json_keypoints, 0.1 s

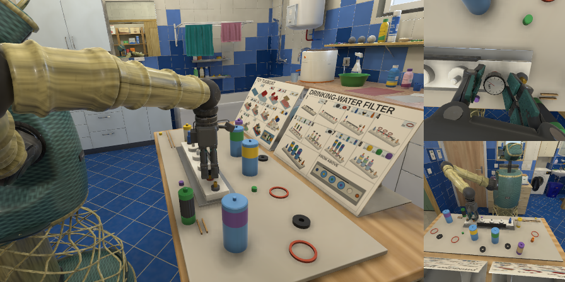R 639 -308 82, 1 1 -100, -23 -97 -1, 48. Base. Camera 495 -935 431, 22 90 -37, 96 -26 -5
{"arm": {"points": [638.4, -309.0, 202.3, 646.9, -274.8, 82.6, 631.2, -341.4, 82.0]}, "base": [0.0, 0.0, 0.000]}

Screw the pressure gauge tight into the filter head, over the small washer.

{"arm": {"points": [639.3, -309.5, 202.0, 631.8, -275.0, 82.3, 646.9, -341.8, 81.7]}}
